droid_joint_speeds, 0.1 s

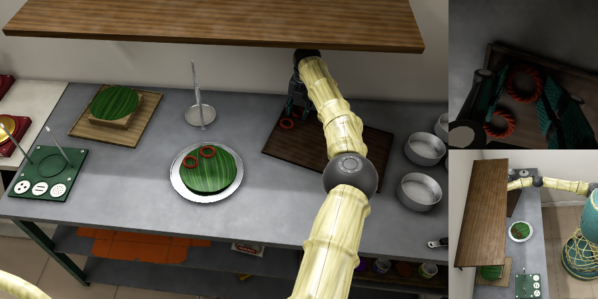R joints 92 22 77 36 -80 -84 32, 1041 -312 28, 1 0 -100, -32 -95 0, 50. Torso joints 522. Base. Camera 106 -189 958, 61 10 -78, 12 -99 -4

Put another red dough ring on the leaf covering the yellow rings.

[0.07, 0.01, -0.02, 0.01, 0.03, -0.05, 0.00, 0.56, 0.001, 0.000, 0.000, 0.00]
